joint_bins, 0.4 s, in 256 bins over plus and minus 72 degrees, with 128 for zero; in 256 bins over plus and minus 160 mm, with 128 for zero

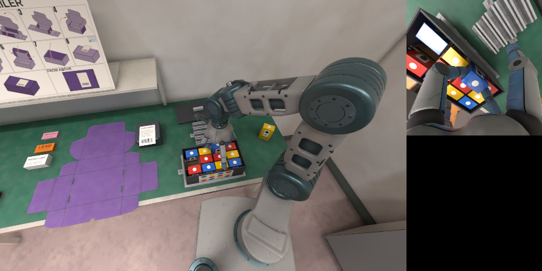R joints 24 -78 2 131 4 48 124, 383 149 123, 2 -4 -100, 32 -95 5, 47, tips 0 -33 157, 97 0 156, 0 34 157, -98 0 156. Torso joints 582. Base. Head 6 56. Camera 11 171 742, 56 6 -83, 11 -99 0

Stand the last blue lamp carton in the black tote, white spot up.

126 126 129 130 131 126 130 52 128 128 128 128 128 128 128 128 128 128 128 128 128 128 128 128 128 128
